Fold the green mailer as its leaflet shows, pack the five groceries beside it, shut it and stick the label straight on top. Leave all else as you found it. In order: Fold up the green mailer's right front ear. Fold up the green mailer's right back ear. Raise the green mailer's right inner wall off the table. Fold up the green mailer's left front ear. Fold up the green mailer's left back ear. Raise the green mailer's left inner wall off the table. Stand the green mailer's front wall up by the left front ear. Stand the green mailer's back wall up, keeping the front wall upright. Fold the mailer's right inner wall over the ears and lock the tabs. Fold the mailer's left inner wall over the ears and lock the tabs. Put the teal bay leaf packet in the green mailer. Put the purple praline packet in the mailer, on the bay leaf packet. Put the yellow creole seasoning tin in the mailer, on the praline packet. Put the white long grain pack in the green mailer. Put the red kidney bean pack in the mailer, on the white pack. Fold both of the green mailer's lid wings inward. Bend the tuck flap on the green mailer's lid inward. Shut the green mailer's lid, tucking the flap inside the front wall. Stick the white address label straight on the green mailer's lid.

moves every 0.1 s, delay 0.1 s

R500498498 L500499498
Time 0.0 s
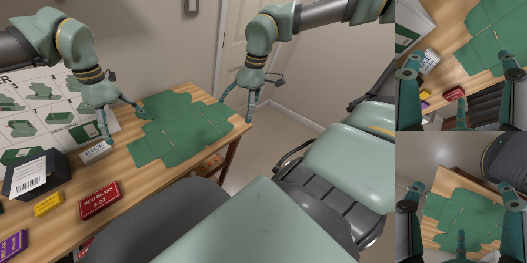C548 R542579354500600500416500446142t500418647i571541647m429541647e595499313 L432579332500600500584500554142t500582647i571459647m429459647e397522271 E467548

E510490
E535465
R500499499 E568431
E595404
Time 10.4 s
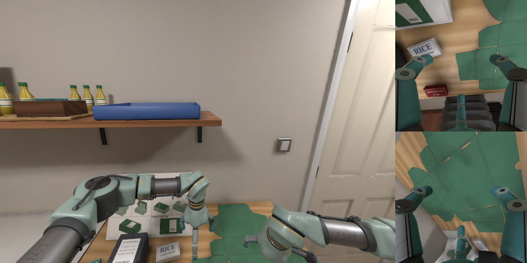C515 R559634336507594534419525447115t500434647i556532647m444532647e621573291 L498633352500600500587500549115t500566647i556467647m444467647e434563322 E500514

Rt500506500 L496500507500464500500t500494500i497502500m503502500
Rt500501500i497498500m503498500 L497499508500463500500t500499500i497502500m503502500
Rt500508501i484490499m516490499 L497499508500463500500t500493501i483510499m517510499
Rt500502500i500499500m500499500 L497499507501464500500t500498500i498501500m502501500
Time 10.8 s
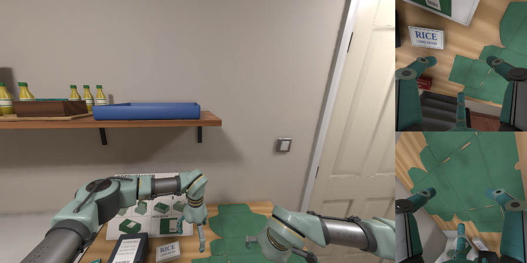C515 R559634336507594534419525447102t500438647i550529647m450529647e621572291 L497634355500600500557500582103t500562647i551471647m449471647e435565322 E500514

Rt500505500i496498500m504498500 L497500507501464500500t500497500i498501500m502501500
Rt500500499i508505500m492505500 L497500507501464500500t500500499i507496500m493496500
L497500507500466500500
Rt500499500 L497499505500476500500
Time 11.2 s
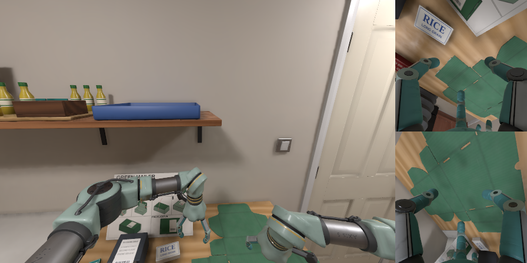C515 R559634336507594534419525447095t500443647i547527647m453527647e621572291 L496634358500600500517500599096t500558647i548472647m452472647e435568322 E500514

Ri502501500m498501500
hold
hold
hold
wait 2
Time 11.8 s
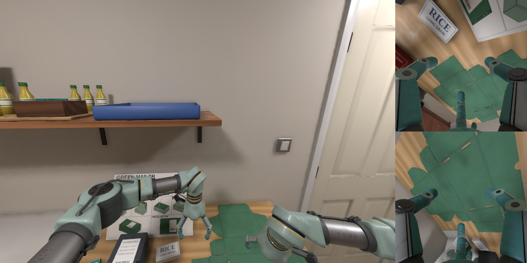C515 R559634336507594534419525447100t500442647i550529647m450529647e621572291 L496634359499600500501500600099t500558647i550471647m450471647e436568322 E500514

L498498498
L498498497
hold
L498498498
hold
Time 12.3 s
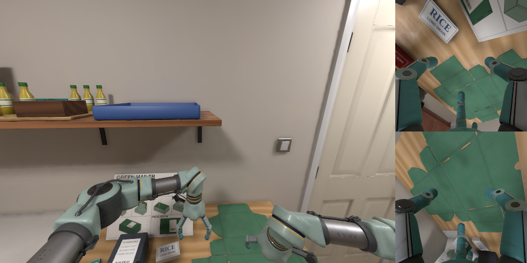C515 R559634336507594534419525447100t500442647i550529647m450529647e621572291 L496634359499600500501500600099t500558647i550471647m450471647e435568322 E500514

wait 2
B500498500
B498490502
B496479504
R503499498500500500500 B494468505
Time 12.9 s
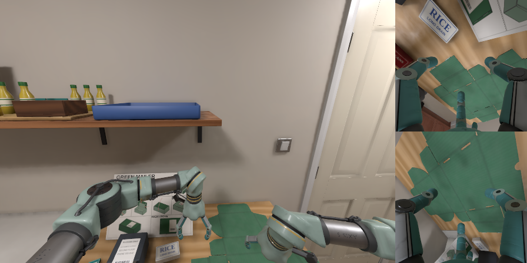C515 R560634336507594534419525447100t500442647i550529647m450529647e622572291 L496634359500600500501500600099t500558647i550471647m450471647e437568322 E500514

B492458506
B491450508
B490444509
B490442509
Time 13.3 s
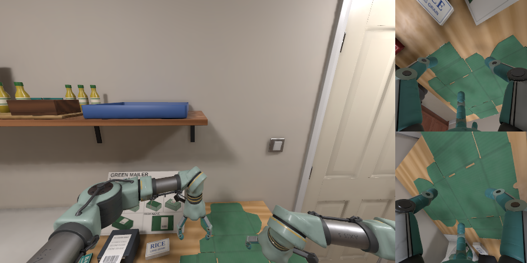C515 R560634336507594534419525447100t500442647i550529647m450529647e622572291 L497634359500600500501500600099t500558647i550471647m450471647e437568322 E500514

R498499500 B490443509
B491446509
B491451508
B492459507
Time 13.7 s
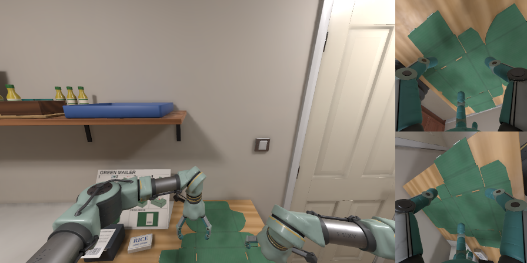C515 R559634336507594534419525447100t500442647i550529647m450529647e620572292 L495634359499600500501500600099t500558647i550471647m450471647e434568323 E500514

B494469505
B497480503
hold
hold
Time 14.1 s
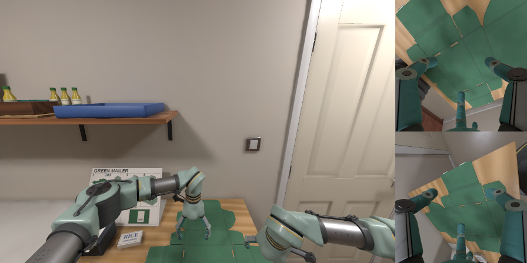C515 R558634337507594534419525447100t500442647i550529647m450529647e618572293 L494633359499600500501500600099t500558647i550471647m450471647e432568323 E500514

hold
hold
hold
hold
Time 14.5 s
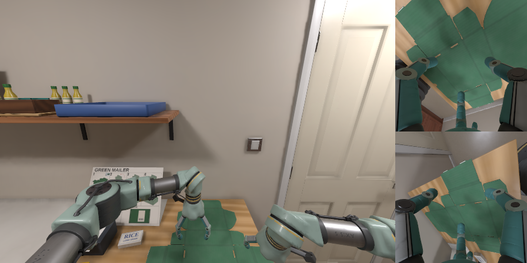C515 R559634336507594534419526447100t500442647i550529647m450529647e621572292 L496634359500600500501500600099t500558647i550471647m450471647e436568322 E500514

hold
hold
hold
hold
